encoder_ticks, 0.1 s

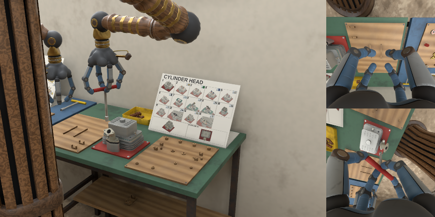R joints -6 61 -94 98 61 -90 -68, 398 257 291, 0 1 -100, -99 12 0, 103, tips 0 -61 178, 15 -1 178, 0 61 178, -13 0 178. L joints 103 83 -137 122 54 -56 9, 309 525 189, 0 0 -100, -91 42 0, 46, tips 0 33 179, 33 0 179, 0 -33 179, -33 0 179. Torso joints 663. Base. Camera -441 -1088 807, 61 70 -36, 75 -66 0
1977,2745,979,3159,2737,1025,1272,103,0,-61,178,15,-1,178,0,61,178,-13,0,178,3214,2987,485,3431,2660,1406,2150,46,0,33,179,33,0,179,0,-33,179,-33,0,179,663,0,0,2048

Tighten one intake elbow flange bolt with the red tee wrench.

1974,2774,935,3150,2763,1072,1014,88,-1,-32,170,-20,0,152,0,20,163,22,-1,150,3214,2987,485,3430,2660,1406,2149,46,0,33,179,33,0,179,0,-33,179,-33,0,179,663,0,0,2048
